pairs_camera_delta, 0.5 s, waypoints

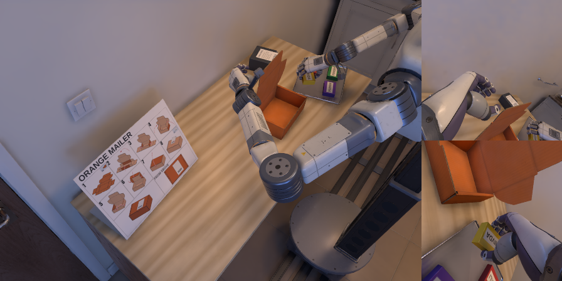R 460 -302 1535, 1 28 96, -100 -2 2, 51, tips 15 13 125, 21 78 125, 4 79 125, -13 79 121, -27 75 109. L 149 -254 1210, 55 -34 76, 76 58 -29, 29, tips 15 -25 125, 21 -69 125, 4 -69 125, -13 -70 122, -27 -72 109. Base. Camera 1103, 0 -62 -78

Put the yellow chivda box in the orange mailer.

R: position x=-27 y=+7 z=-27 rotation rx=-0.3 ry=-13.6 rz=-17.4 grip=-15 thumb thumb_x=-1 thumb_y=+12 thumb_z=-2 index index_x=+0 index_y=-8 index_z=-1 middle middle_x=+0 middle_y=-4 middle_z=-1 ring ring_x=+0 ring_y=-1 ring_z=+0 little little_x=+0 little_y=+0 little_z=+0 | L: position x=+0 y=+0 z=-1 grip=+1 thumb thumb_x=+0 thumb_y=+0 thumb_z=+0 index index_x=+0 index_y=+0 index_z=+0 middle middle_x=+0 middle_y=+1 middle_z=+0 little little_x=+0 little_y=+0 little_z=+0 | base forward=+0 left=+0 turn_left=+0.0
